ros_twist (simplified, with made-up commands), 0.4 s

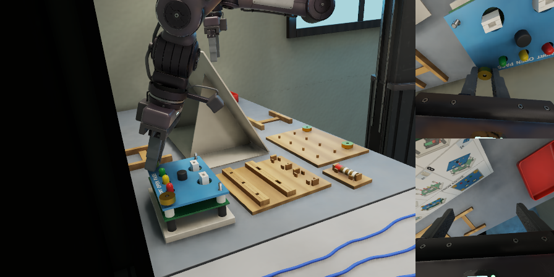R 429 -111 212, 0 0 -100, 0 -100 0, 110. L 517 413 80, 34 -2 -94, 4 100 0, 23. Base. Camera 334 938 322, 13 -93 -36, -99 -10 -9

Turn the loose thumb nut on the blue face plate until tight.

right_twist: {linear: {x: 0.001, y: 0.000, z: 0.000}, angular: {x: 0.00, y: 0.00, z: 0.00}}
right_gripper: {position: 0.110}
left_twist: {linear: {x: 0.004, y: 0.005, z: -0.001}, angular: {x: -0.01, y: 0.00, z: -1.84}}
left_gripper: {position: 0.038}
cmd_vel: {linear: {x: 0.000, y: 0.000}, angular: {z: 0.000}}
